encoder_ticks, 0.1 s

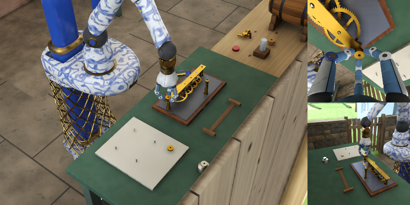R joints -30 24 -32 121 19 40 56, 443 20 908, 0 -1 -100, 33 -94 0, 24, tips 0 -20 147, 19 11 148, -15 9 147. Torso joints 532. Base. Camera 1177 -971 2094, -45 55 -70, 79 61 -4
1705,2326,1688,3422,2267,2503,2691,24,0,-20,147,19,11,148,-15,9,147,532,0,0,2048

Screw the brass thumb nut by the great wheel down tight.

1690,2331,1670,3421,2281,2506,2758,8,0,-16,145,13,8,145,-11,7,145,532,0,0,2048
